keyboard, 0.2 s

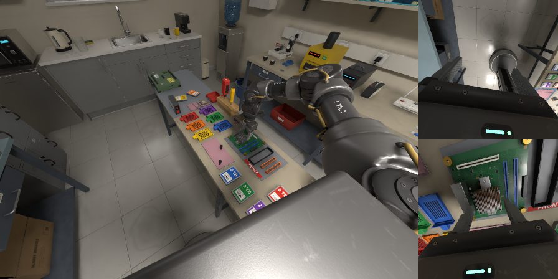R 208 622 563, 0 100 0, 53 0 -85, 67. L -549 263 156, 0 100 0, 92 0 39, 110. Base. Camera 701, 0 77 64, 100 0 0

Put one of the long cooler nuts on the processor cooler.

R> a14 r18 s5 q7 x39
